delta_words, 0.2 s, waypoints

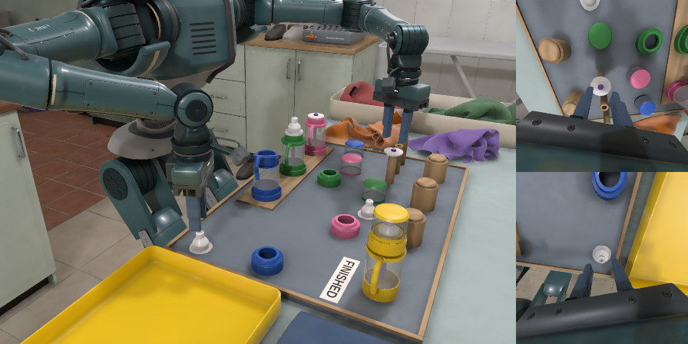R -109 416 676, 0 100 0, -10 0 -100, 34. L 309 360 940, 0 100 1, -64 -1 77, 32. Base. Camera 1291, 0 43 90, 100 0 0

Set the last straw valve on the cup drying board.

R right 0 L right 2 down 9 near 2 tipnear 1 tipright 1 B500499500
